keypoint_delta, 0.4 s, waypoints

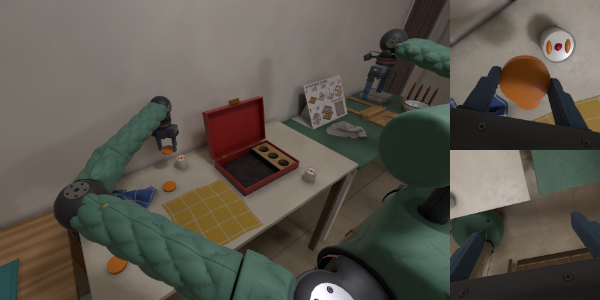R 660 365 960, 0 100 -1, 82 0 57, 110. L -262 598 850, 0 100 0, 99 0 -16, 59. Base. Camera 1531, 0 58 81, 100 -1 0

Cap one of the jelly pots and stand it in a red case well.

R500500500 L550495545494499506512500494 B500500500
